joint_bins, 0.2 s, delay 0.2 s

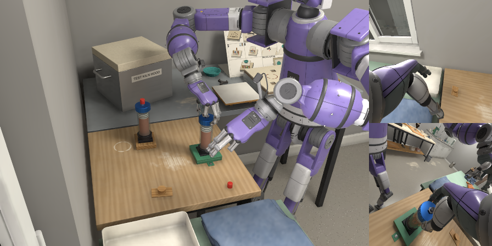R joints 98 55 -99 113 109 -52 -48, 370 -101 168, 0 -1 -100, -10 99 -1, 52, tips 15 13 124, 24 79 125, 7 79 126, -10 42 58. L joints 78 58 -64 116 54 -60 80, 511 139 254, 9 -49 -87, -98 -18 0, 96, tips 15 9 124, 23 -103 125, 6 -103 125, -10 -40 66. Torso joints 518. Base. Camera 1072 714 818, -50 -68 -53, -81 59 0

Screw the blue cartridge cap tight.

125 133 128 151 50 122 244 99 128 128 128 128 128 128 128 128 128 128 128 128 128 128 128 128 128 128 128 254 128 128 128 128 128 128 128 128 128 128 128 128 128 128 128 128
